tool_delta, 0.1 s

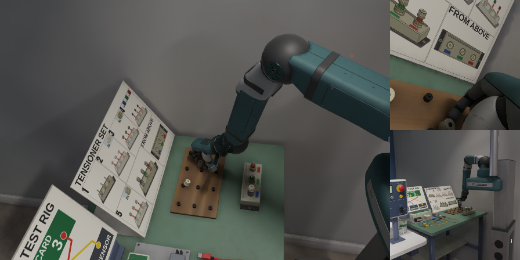R -39 937 683, -10 99 2, -71 -8 70, 16, tips 15 25 124, 16 68 126, 6 43 74. Camera 1824, -5 75 66, 100 6 0

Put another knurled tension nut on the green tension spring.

R500500500500500500493t500505500i500494500m500500500
